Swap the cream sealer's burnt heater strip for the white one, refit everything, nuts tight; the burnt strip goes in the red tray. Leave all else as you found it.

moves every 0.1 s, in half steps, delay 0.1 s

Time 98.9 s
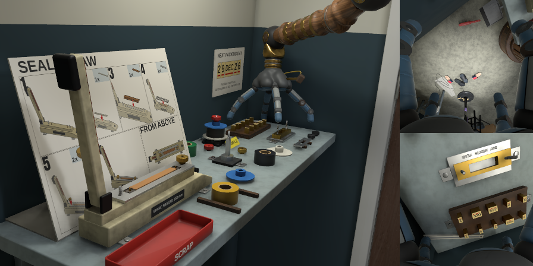C515 R568584597500598478400500501195t500363659i637500662m500637662r362500661e612479524 L428521348500600500530500595195t500610679i610500679m500390679r390500679e517458401

R508496483498520501500
R508496483496524500500
R506496484496524500500
R504494485496524502500e509504496
R504494485495526502500
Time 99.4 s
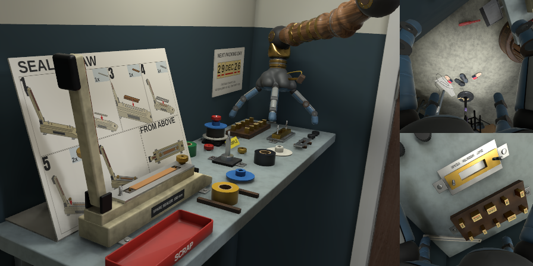C515 R569584594495597477402500522195t500363659i637500662m500637662r362500661e614483519 L428521348500600500530500595195t500610679i610500679m500390679r390500679e517458401

R503492483493530503500
R502490479493532503500
R507490473493528503500
R512492464493522503500
R522492451493512503500r500501500
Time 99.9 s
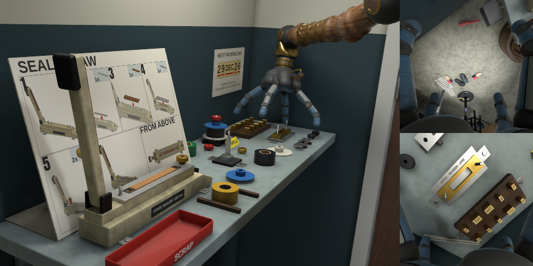C515 R570582588486596475412499548195t500363659i637500662m500637662r362499662e618487513 L428521348500600500530500595195t500610679i610500679m500390679r390500679e517458401

R532492440
R533496432496500502500
R532498429
R526498436
R522500446
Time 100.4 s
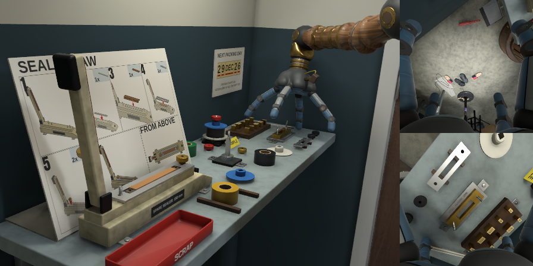C515 R577581571483595473414499551195t500363659i637500662m500637662r362500662e621495494 L428521348500600500530500595195t500610679i610500679m500390679r390500679e517458401

R515500460
R510498474
R506498489
hold
R501498497
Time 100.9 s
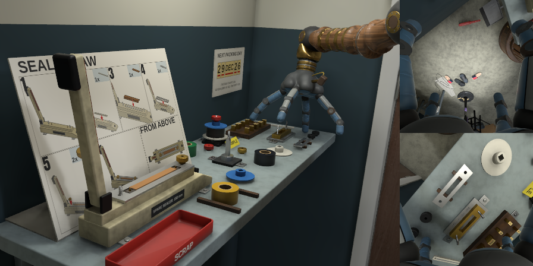C515 R580581564483595473414500551195t500363659i637500662m500637662r362500662e620498484 L428521348500600500530500595195t500610679i610500679m500390679r390500679e517458401

hold
R499496498
R491490510
R481484526
R466484550
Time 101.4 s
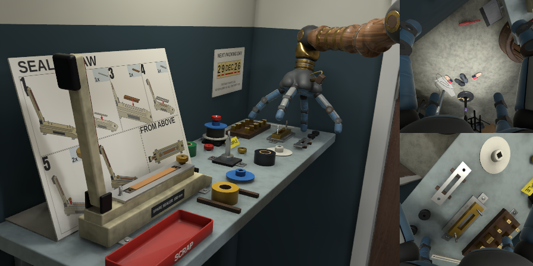C515 R579580566484595472414500551195t500363659i637500662m500637662r362500662e620498486 L428521347500600500530500595195t500610679i610500679m500390679r390500679e517458401

R453488571
R454494573
R462500561
R478508534
R493512510
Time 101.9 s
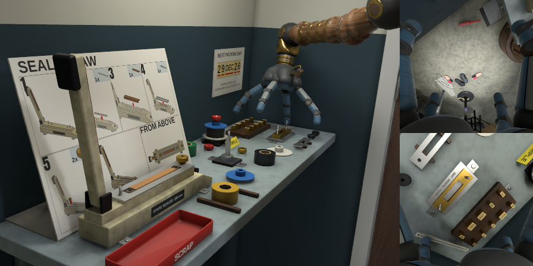C515 R567579584484595471414501550195t500363659i637500662m500637662r362500662e618489508 L428521348500600500530500595195t500610679i610500679m500390679r390500679e517458401

R505508491
R512502482
R521502473r500499500e514512476
R527500466e517516468
R529500461
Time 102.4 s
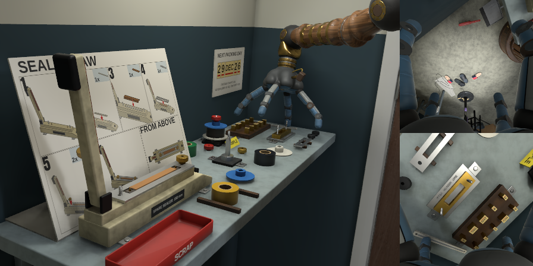C515 R570581580484595473414500551195t500363659i637500662m500637662r362501661e619490506 L428521347500600500530500595195t500610679i610500679m500390679r390500679e517458401

R528500459
R527500462
R525500467
R521500473
R514500478
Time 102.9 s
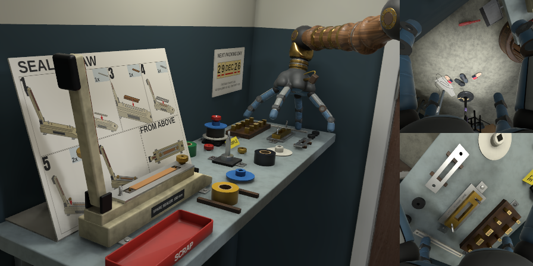C515 R577581571484595473414499551195t500363659i637500662m500637662r361500661e621496493 L428521348500600500530500595195t500610679i610500679m500390679r390500679e517459401

hold
R504500494
hold
hold
R500482496500498500500
R499466492504494500500r501499500
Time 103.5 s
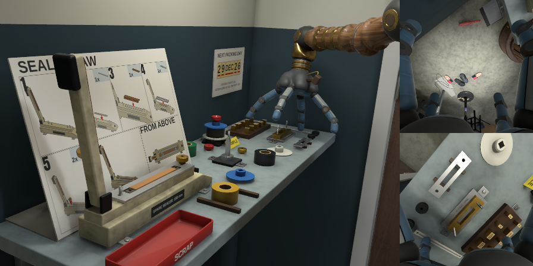C515 R578581569484595473414500551195t500363659i637500662m500637662r361500661e621497490 L428521348500600500530500595195t500610679i610500679m500390679r390500679e517458401

R493450479514484498500
R485440463522474495500
R475442445525470491500r498501499
R471452434525470491500
R473466440524468489500
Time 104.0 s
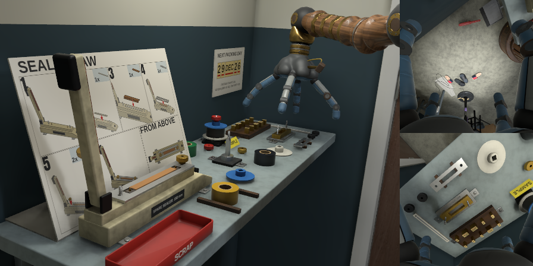C515 R575568563491599486406497534195t500363659i637500662m500637662r364500662e618500475 L428521348500600500530500595195t500610679i610500679m500390679r390500679e517459401

R480476454523470488500
R489488474514482492500
hold
R502498499
hold
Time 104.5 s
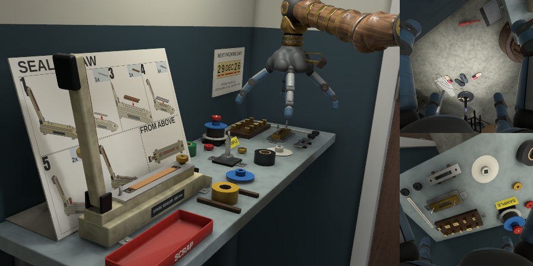C515 R570563553500600501401500514195t500363659i637500662m500637662r362500661e614501458 L428522347500600500530500595195t500610679i610500679m500390679r390500679e517459401

hold
Rt500504504i497500503m500497503r504500503
Rt500512511i488500509m500488509r513500509
Rt500522516i478500514m500478514r522500514
Rt500523515i476500514m500476514r524500514
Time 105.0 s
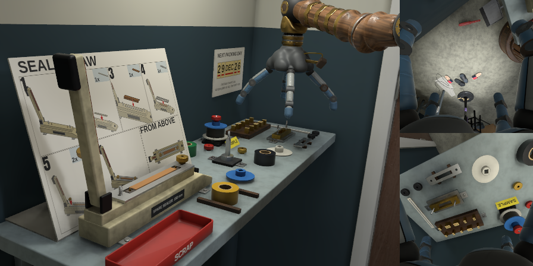C515 R570563553500600500401500514195t500368664i634500665m500634665r366500665e614501459 L428521348500600500530500595195t500610679i610500679m500390679r390500679e517459401

Rt500516509
hold
Rt500501501
hold
R500498496500498500500t500501500i497500500m500497500r504500500
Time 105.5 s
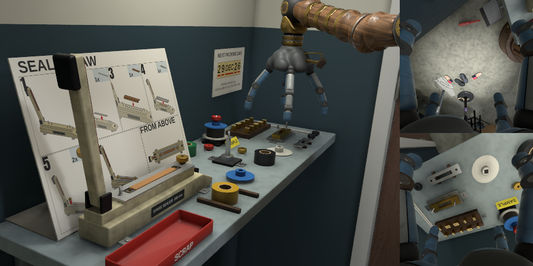C515 R570563553500600500401500514195t500392679i610500679m500610679r389500678e614501459 L428521348500600500530500595195t500610679i610500679m500390679r390500679e517459401

R491496484500486500500t500508500i491500500m500491500r509500500
R480492470500472500500t500511500i489500500m500489500r512500500
R468488453500466500500t500510500i489500500m500489500r512500500
R458486440500466500500t500507500i489500500m500489500r512500500
R455486435500468500500t500505500i490500500m500490500r512500500e490498463
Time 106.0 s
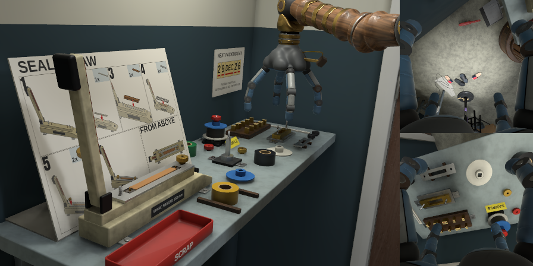C515 R566561548500600500400500497176t500402679i598500679m500598679r403500679e613501455 L428521348500600500530500595195t500610679i610500679m500390679r390500679e517459401

R455486435500468500500t500505500i490500500m500490500r512500500
R456488436500466500500t500506500i489500500m500489500r512500500
R454494435500466500500t500508500i489500500m500489500r512500500
R454496437500468500500t500509500i489500500m500489500r512500500
R455498435498466501500t500509500i489500500m500489500r512500500
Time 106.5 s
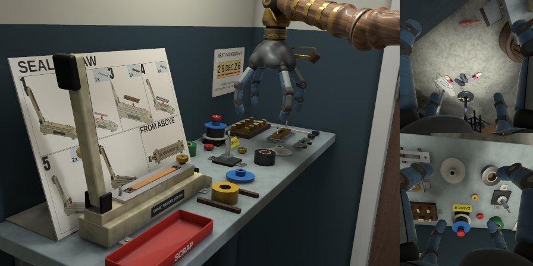C515 R553558530500600501406500465149t500412679i581500679m500581679r422500679e612500445 L428522347500600500530500595195t500610679i610500679m500390679r390500679e517459401

R455498435498466501500t500509500i489500500m500489500r512500500
R454498437500468500500t500509500i488500500m500489500r512500500e501498487
R454498437501468502500t500509500i488500500m500488500r512500500
R454500435499466503500t500509500i488500500m500488500r512500500
R455500435498466501500t500511500i487500500m500487500r512500500
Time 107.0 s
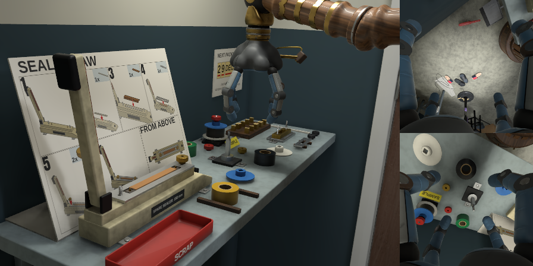C515 R539558513500600501423500437118t500427679i564500679m500564679r440500679e613500439 L428521347500600500530500595195t500610679i610500679m500390679r390500679e518458401

R456498436500466500500t500512500i487500500m500487500r512500500
R454498437500466500500t500512500i487500500m500487500r512500500
R454500437498468501500t500513500i487500500m500487500r512500500e498502514
R456500436498468501500t500513500i487500500m500487500r512500500
R454498437499466503500t500513500i486500500m500486500r513500500
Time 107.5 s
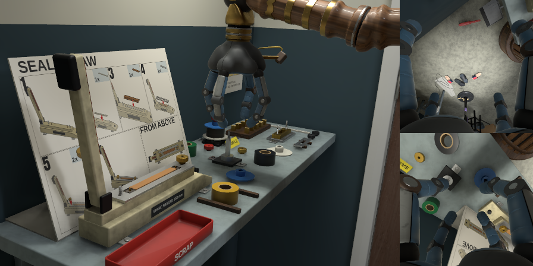C515 R526558495500600500447500415079t500446679i544500680m500545680r458500679e614500440 L428521347500600500530500595195t500610679i610500679m500390679r390500679e518458401

R454500437499466503500t500513499i487500499m500487499r507500499
R456502436498466501500t500513499i493500499m500493499r506500499
R456506436498466501500t500512500i496500499m500495499r504500500
R455510439499468503500t500501499i495500498m500495498r505500498
R455512439499468503500t500509495i481500491m500481491r519500491
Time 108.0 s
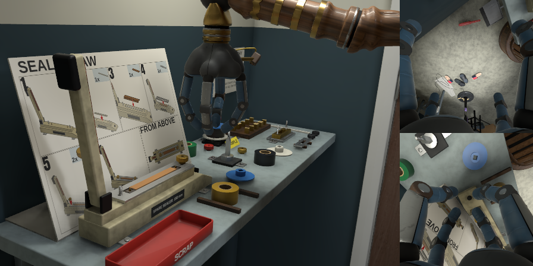C515 R512559477501600500478500402043t500467679i529500679m500529679r471500679e613501450 L428522347500600500530500595195t500610679i610500679m500390679r390500679e518458401

R458514440498466501500t500504500i500500501m500500501r500500501
R463516446498466501500t500507498i493500497m500493497r507500497
R467514456496466502500t500514493i483500489m500482489r518500489e465492568
R476508467496466502500t500499502i506500503m500506503r494500503e469492558
R487504480498470501500t500499502i502500502m500503502r498500502e477492541
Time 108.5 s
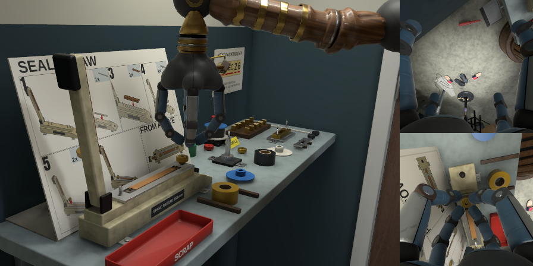C515 R501564461501600501511500401017t500478674i515500672m500514672r485500672e605500467 L428522347500600500530500595195t500610679i610500679m500390679r390500679e518459401

R493502490499482503500t500492505i515501507m500515507r485500507e486494522
Rt500496502
hold
R504498500498500501500
hold
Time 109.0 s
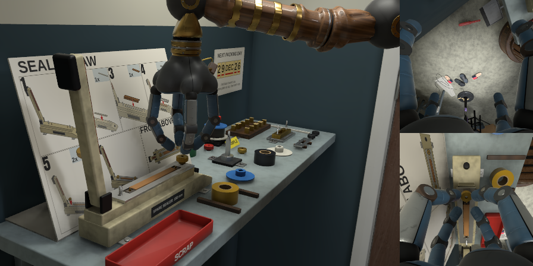C515 R498564459500600500525500403034t500473678i526500678m500526678r474500678e602499471 L428521347500600500530500595195t500610679i610500679m500390679r390500679e518459401

hold
hold
hold
R503500503
hold
hold
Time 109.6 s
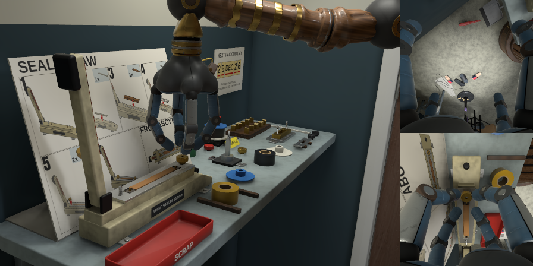C515 R498565459500600500525500403036t500472679i527500678m500527678r473500678e603499471 L428522347500600500530500595195t500610679i610500679m500390679r390500679e518458401

hold
R503516501
R503530501
R503528501
R504520500
R504510498
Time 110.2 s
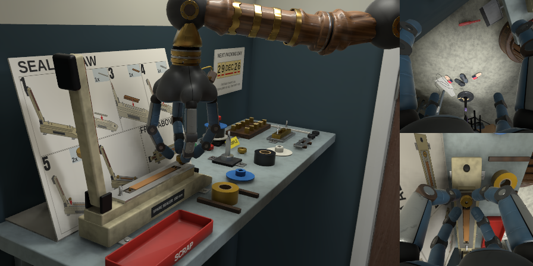C515 R498570459500600500525500403036t500472679i527500678m500527678r473500678e603499471 L428522347500600500530500595195t500610679i610500679m500390679r390500679e518458401

hold
hold
R503498501t500502500i499500500m500498500r501500500
Rt500504500i496500500m500496500r504500500
Rt500504500m500496500
Rt500504500i496500500m500495500r504500500
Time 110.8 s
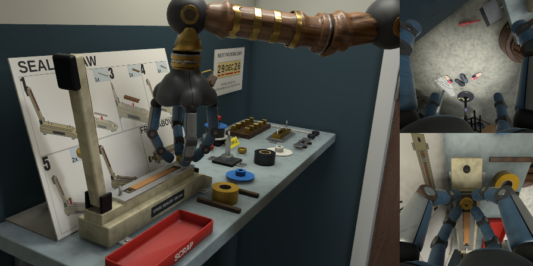C515 R498571459500600500525500403032t500474679i526500678m500526679r474500678e603499470 L428522347500600500530500595195t500610679i610500679m500390679r390500679e518458401

Rt500504500i496500500m500495500r504500500
Rt500504500i496500500m500495500r504500500
Rt500504500i496500500m500500499r504500500
Rt500505500i496500500m500501499r505500500
Rt500501499i498500499m500496498r502500499
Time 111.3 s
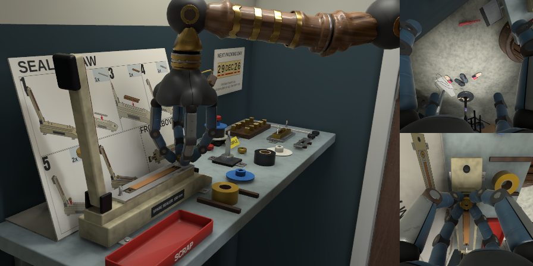C515 R498571459500600500525500403022t500480679i521500679m500522679r479500679e603499470 L428522347500600500530500595195t500610679i610500679m500390679r390500679e518458401

Rt500504497i493499496m500489496r507500496
Rt500508495i487499493m500483493r513500493
Rt500509495i486500492m500484492r514500492
Rt500509495
R503492501
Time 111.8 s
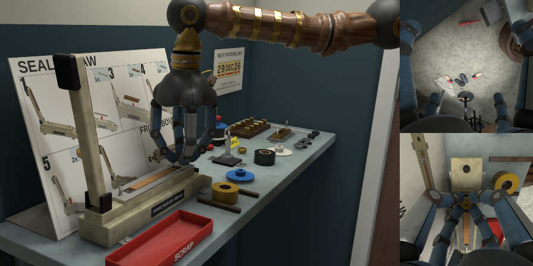C515 R498571459500600500525500403019t500481678i519500678m500520679r481500678e603499470 L428522347500600500530500595195t500610679i610500679m500390679r390500679e518458401

R503484501i487501493
R503476501
R503474501
R504482500
hold
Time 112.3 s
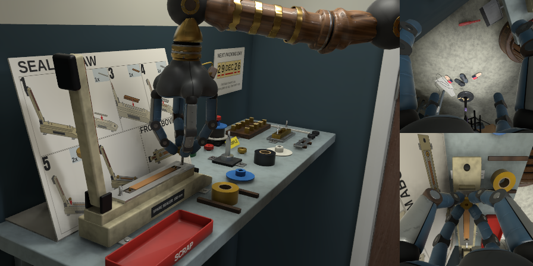C515 R498566459500600500525500403019t500481678i519500678m500520679r481500678e603499470 L428522347500600500530500595195t500610679i610500679m500390679r390500679e518458401

hold
R502498499
R503496503
R512492517
R524486535500498500500
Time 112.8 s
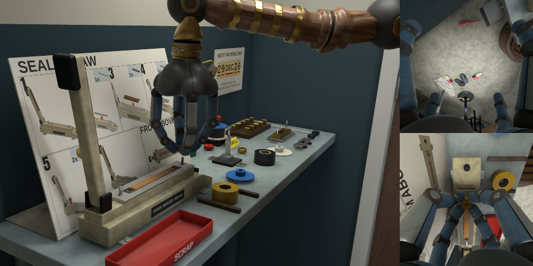C515 R499566460500600500525500403019t500481678i519500678m500520679r481500678e603499470 L428522347500600500530500595195t500610679i610500679m500390679r390500679e518458401

R538478555500496500500
R548472573502496499500
R555472583502496499500
R558478590502496499500
R560488594502496499500
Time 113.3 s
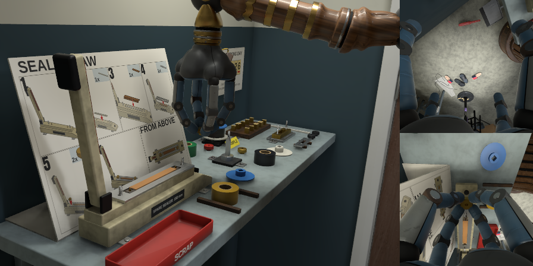C515 R510559479499600499528499404019t500481678i519500678m500520679r481500678e611501454 L428521347500600500530500595195t500610679i610500679m500390679r390500679e518458401

R559496597502496499500
R557498597504496498500e498500496
R559498597504496498500e496500506
R560498596501496497500e497502519
R558498595i487502493m499486493r513499493
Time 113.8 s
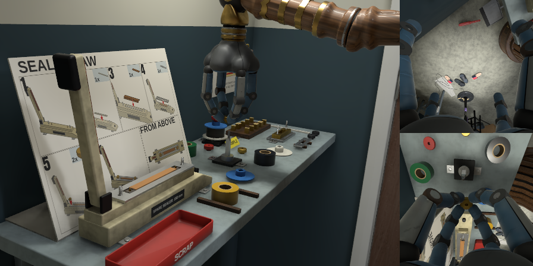C515 R526559505500600500532500405019t500481678i519500678m500520679r481500678e612501447 L428522347500600500530500595195t500610679i610500679m500390679r390500679e517458401

R559498597502498499500
R558500595502496499500
R557506593502496499500
R557514593502496499500
R554530587
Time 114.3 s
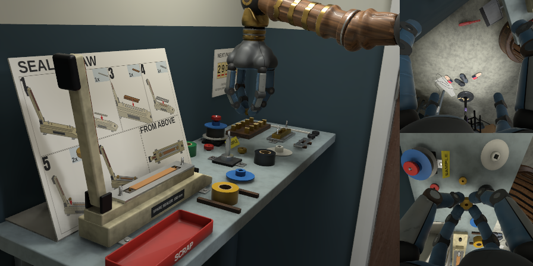C515 R541560532500600500535500406019t500481678i519501678m500520679r481499678e613501455 L428521347500600500530500595195t500610679i610500679m500390679r390500679e517459401

R550544583502498499500
R546560574501496502500
R543568566
R532572547
R519568527
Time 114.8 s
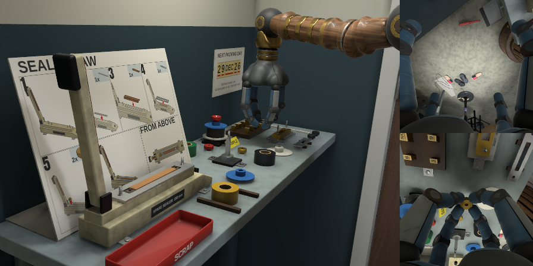C515 R554576553500600499538499407019t500481678i519501678m500520679r481499678e614501467 L428521348500600500530500595195t500610679i610500679m500390679r390500679e517459401

R509554511
R504538500
R502522495
R500512496502500499500t500506497i490500495m500489495r510501495
Rt500502499i497500498m500496498r504500498
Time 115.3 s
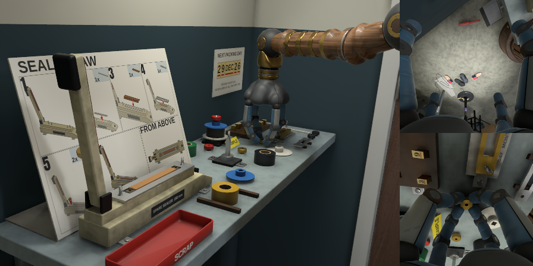C515 R556588556500600499538499407019t500481678i519501678m500520679r481499678e614500471 L428521348500600500530500595195t500610679i610500679m500390679r390500679e517459401

Rt500499500i501500500m500501500r499500500
Rt500499500i501500500m500501500r499500500
Rt500498500i502500500m500502500r498500500
Rt500498500i502500500m500502500r498500500
Rt500495500i505500500m500506500r495500500
Rm500506500
Rm500506500
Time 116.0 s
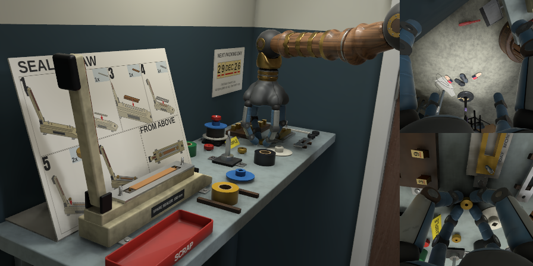C515 R556588556500600500538500407026t500477678i523500678m500523679r477500678e614500471 L428521348500600500530500595195t500610679i610500679m500390679r390500679e517459401

Rt500498500
Rm500501500
Rm500499500
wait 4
R500498496
hold
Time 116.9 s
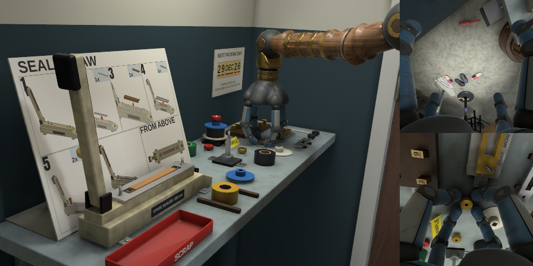C515 R556588556500600500538500407034t500473678i526500678m500527679r474500678e614500471 L428521348500600500530500595195t500610679i610500679m500390679r390500679e518459401

hold
hold
R502484499
R501468497
R498450490
R494436481
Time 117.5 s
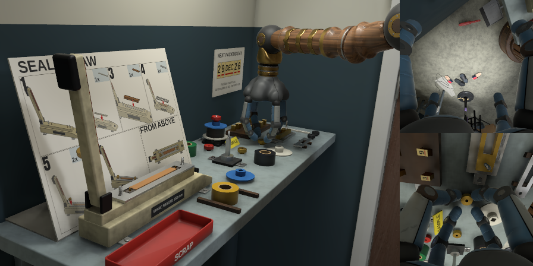C515 R555584555500600500538500407034t500473678i526500678m500527679r474500678e614501470 L428521348500600500530500595195t500610679i610500679m500390679r390500679e518459401

R480430461
R467430440
R458436427
R456442421500502500500
R453454414e492500468
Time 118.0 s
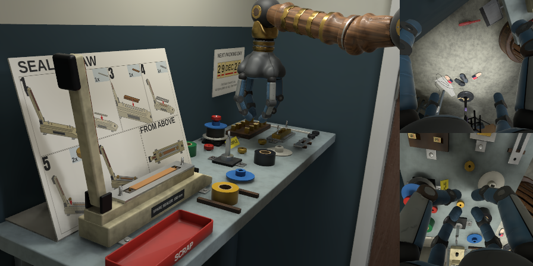C515 R547565542500600501537501407034t500473678i526500678m500527679r474500678e613501461 L428521348500600500530500595195t500610679i610500679m500390679r390500679e518459401

R450464413497502499500t500496500i504500500m500503500r496500500e491498471
R449478411497504499500t500491500i510500500m500509500r490500500e494498476
R448490407t500486500i515500500m500514500r485500500
R449496407500502500500t500484501i517500501m500517501r483500501
R449498407500504500500t500483501i518500501m500518501r482500501
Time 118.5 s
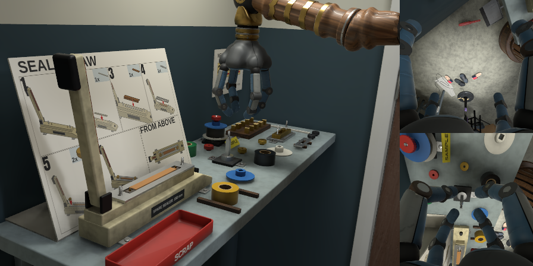C515 R533558518500600500535500406056t500462678i537500678m500537678r463500678e612501451 L428522347500600500530500595195t500610679i610500679m500390679r390500679e518458401

R449498407m500513500
R448498409498502501500
R448500409498502501500e493500510
R448500409498502501500e491502515
R451498410499504503500e492502530
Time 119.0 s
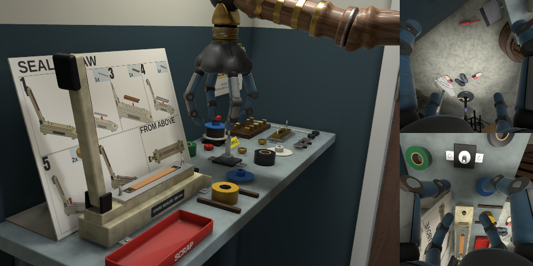C515 R518558492501600501532500405086t500447679i552500679m500553679r448500679e612501448 L428521347500600500530500595195t500610679i610500679m500390679r390500679e518458401

R449498411e489502553
R448500409498502501500
R451500410498502501500
R453504414496502502500e457488600
R452510418496502502500e442480605
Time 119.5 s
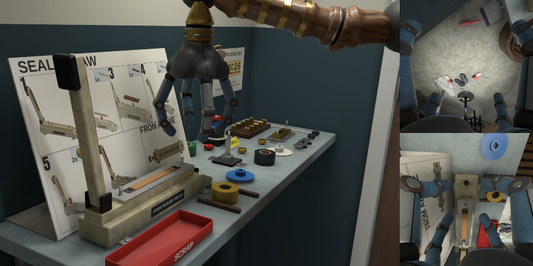C515 R503559467501600502529501404086t500447679i553500679m500553679r447500679e608501463 L428521347500600500530500595195t500610679i610500679m500390679r390500679e518459401

R452518418496502502500e425472602
R452524416496502502500e411464586
R457526423496504502500e415466549
R460524430e429474512
R468518444497502503500e447482495
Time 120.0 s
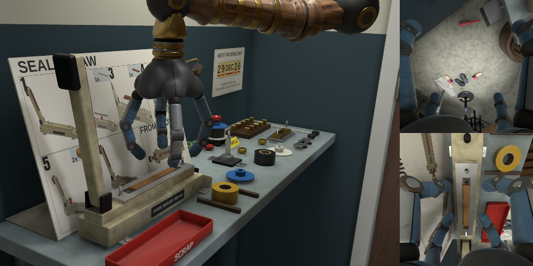C515 R490566445501600502526501403086t500447679i553500679m500553679r447500679e587493485 L428522348500600500530500595195t500610679i610500679m500390679r390500679e518459401

R479512459497502503500
R488504479
R498500495496502502500
hold
hold
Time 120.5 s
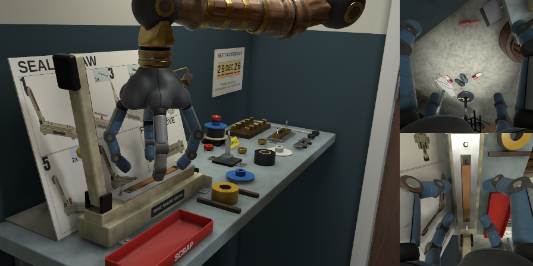C515 R486568437501600501524500403086t500447679i553500679m500553679r447500679e579490484 L428522347500600500530500595195t500610679i610500679m500390679r390500679e518459401

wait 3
R503498501
hold
hold
R505514502
R505528502
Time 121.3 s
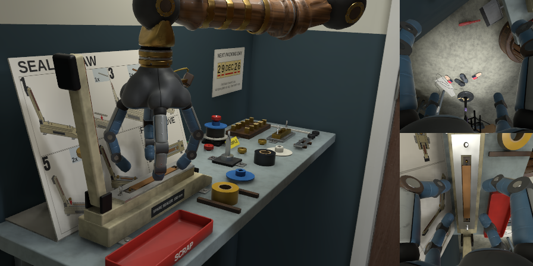C515 R486568438500600500524500403086t500447679i553500679m500553679r447500679e579491484 L428522347500600500530500595195t500610679i610500679m500390679r390500679e518459401

R504532500
R502530499
R503518501
hold
hold
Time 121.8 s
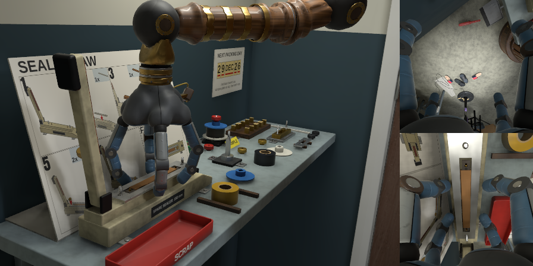C515 R486576438500600500524500403086t500447679i553500679m500553679r447500679e579491482 L428522347500600500530500595195t500610679i610500679m500390679r390500679e518459401

Rt500504499i496500499m500497500r504500499
Rt500506499i494500499m500495500r506500499
R502498499t500506500
Rt500505500i495500500m500495500r505500500
Rt500505500i496500500m500495500r504500500
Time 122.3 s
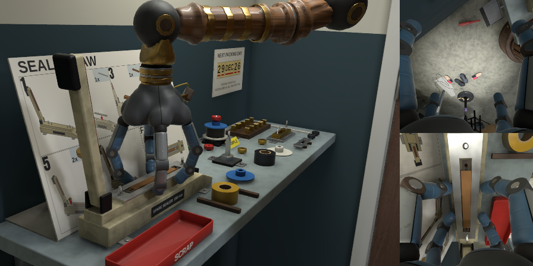C515 R486576438500600500524500403076t500453679i547500678m500549679r453500679e580491482 L428522347500600500530500595195t500610679i610500679m500390679r390500679e518459401

Rt500502500i496500500m500495500r504500500
Rt500499500i496500500m500495500r504500500
Ri501500500m500501500r504500500
Rt500505499i496499499m500495499r504501499
Rt500510497i490499496m500489496r510501496
R503498501t500512496i485500494m499484494r514501494
R503490501i486499495r514501495
